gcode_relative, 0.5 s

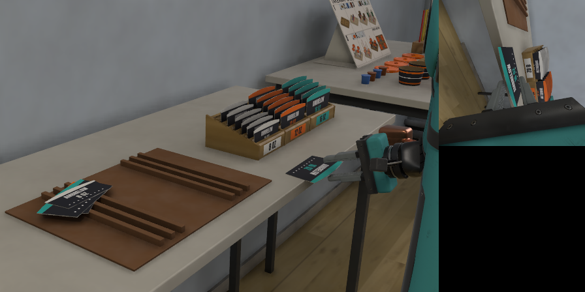R 338 -414 7, 94 -5 -34, 34 -2 94, 30. Camera 16 602 430, 48 -81 -34, -86 -51 2

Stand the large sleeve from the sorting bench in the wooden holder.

G91 G1 X9.7 Y-0.9 Z0.2 A-0.4 B-7.6 C0.0 S0.0
